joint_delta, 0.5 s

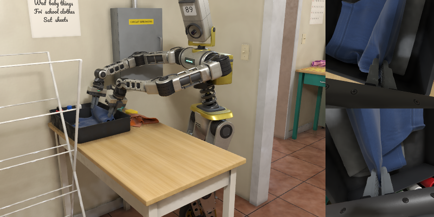R joints 83 47 -98 64 90 -59 -88, 597 -350 107, 29 7 -96, 92 25 29, 7. L joints 73 -5 -84 60 62 -63 -9, 540 -134 108, 31 -30 -90, -93 -29 -22, 7. Torso joints 468. Base. Camera 901 1529 631, -36 -89 -28, -92 38 -1

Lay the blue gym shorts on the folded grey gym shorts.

R473492486484509454490498 L469480487473544495481498 T501
